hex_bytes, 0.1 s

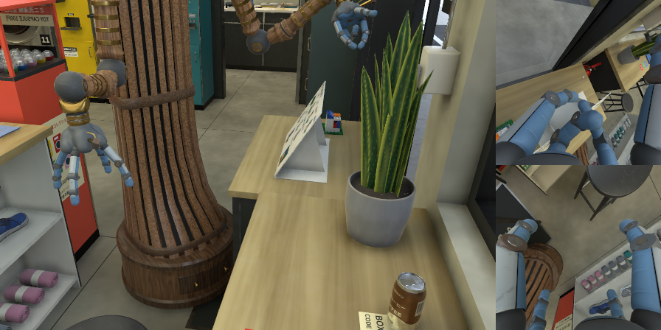R -452 589 1053, 7 99 -9, -99 8 8, 195, tips 0 -110 179, 109 0 179, 0 109 179, -109 0 179. L 410 288 1583, 18 71 -68, 18 -71 -68, 105, tips 0 151 153, 13 -1 179, 0 26 114, -12 0 179. Base. Camera 1487, 0 45 89, 100 0 0

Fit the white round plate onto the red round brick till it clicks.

80080080080080080000080080080080080080080080080080080080080080080080080080076A8008008008008008008008008008008008008ED6DE80A
